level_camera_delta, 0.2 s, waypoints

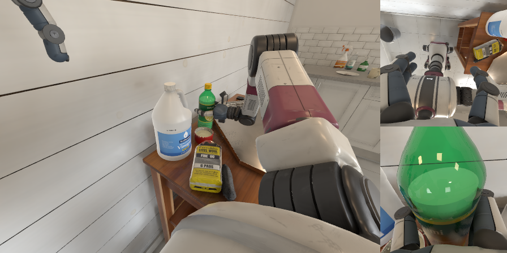R 49 344 703, -88 9 47, 48 1 88, 32, tips 0 -26 143, 23 23 145, 0 24 145, -23 25 145. L -200 19 151, 0 100 0, 61 0 79, 111, tips 0 66 145, 23 -63 147, 0 -63 147, -23 -103 129. Camera 463, 0 54 84, 100 0 0

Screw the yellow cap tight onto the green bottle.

R499459497500498499485t500521493i500493499m500487498r500486496 L500500498500500500484t500493500i500511500m500511500r500500500
